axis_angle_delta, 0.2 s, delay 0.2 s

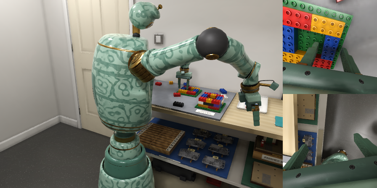R 519 -363 163, 26 -1 -97, -36 -93 -9, 110. L 498 390 47, 0 0 -100, -76 65 0, 53. Base. Camera -95 -1096 571, 16 92 -35, 98 -18 -1

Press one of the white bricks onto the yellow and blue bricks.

right position: 0.0 0.0 0.0
left position: -3.4 6.4 3.2; rotation: -0.01 0.01 1.00 20.8
base: 0.0 0.0 0.0
